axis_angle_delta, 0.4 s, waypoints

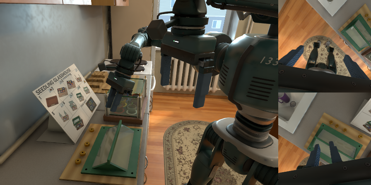R 486 -237 253, 41 8 -91, 21 -98 1, 26. L 414 53 430, 0 0 -100, 0 -100 0, 110. Base. Camera 661 348 596, -40 -81 -42, -90 44 2

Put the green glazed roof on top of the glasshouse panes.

right position: 0.0 0.0 0.0; rotation: -0.75 0.40 -0.53 0.1
left position: 0.0 0.0 0.0
base: 1.1 1.1 -0.8
